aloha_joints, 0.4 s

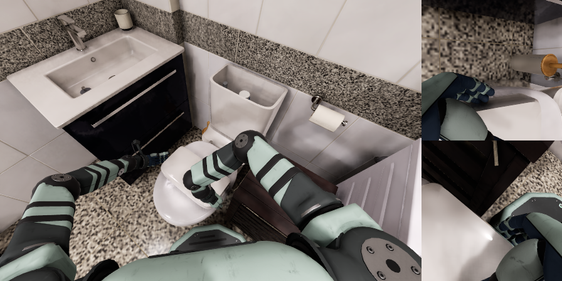R joints 74 -10 47 83 64 9 149, 348 -43 482, 47 14 -87, -62 -65 -44, 75, tips 13 -3 104, 18 84 104, 4 86 105, -10 85 101. L joints 62 33 58 55 -5 -20 45, 569 166 511, 29 -93 -20, -29 -29 91, 73, tips 13 3 105, 18 -82 106, 4 -82 105, -6 -86 101. Torso joints 560. Camera 124 -7 1281, 55 -7 -83, -12 -99 0
[1.083, 0.579, 1.015, 0.953, -0.086, -0.345, 0.788, 0.90, 0.013, 0.003, 0.105, 0.018, -0.082, 0.106, 0.004, -0.082, 0.105, -0.006, -0.086, 0.101, 1.295, -0.171, 0.818, 1.445, 1.122, 0.159, 2.594, 0.93, 0.013, -0.003, 0.104, 0.018, 0.084, 0.104, 0.004, 0.086, 0.105, -0.010, 0.085, 0.101, 0.560]

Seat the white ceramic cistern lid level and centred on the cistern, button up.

[1.072, 0.660, 1.020, 1.097, -0.104, -0.289, 0.808, 0.89, 0.013, 0.003, 0.105, 0.018, -0.081, 0.105, 0.003, -0.082, 0.105, -0.015, -0.072, 0.104, 1.301, -0.160, 0.815, 1.512, 1.087, 0.228, 2.597, 0.74, 0.013, -0.002, 0.104, 0.017, 0.075, 0.106, 0.003, 0.073, 0.106, -0.010, 0.075, 0.102, 0.560]
